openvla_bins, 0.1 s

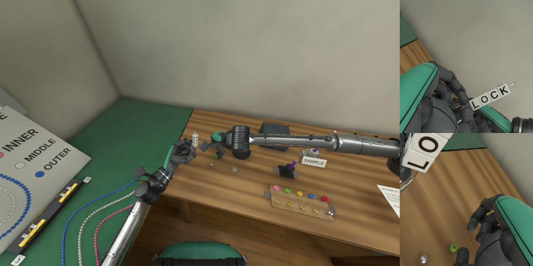R 72 79 584, -1 69 73, -27 -70 66, 15, tips 18 26 106, 18 68 108, 7 43 74, -10 41 64, -21 39 59. L -12 50 491, 95 -32 4, 26 69 -67, 0, tips 18 -37 106, 19 -56 109, 7 -44 67, -10 -42 60, -22 -41 54. Base. Head 0 38. Camera 1280, 0 -69 -72

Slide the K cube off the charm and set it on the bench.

123 118 113 128 126 129 40 128 128 128 128 128 128 128 128 128 128 128 129 128 128 128 128 128 128 128 128 128 0 128 128 128 128 128 128 128 128 128 128 128 128 128 128 128 128 128 128 128 128
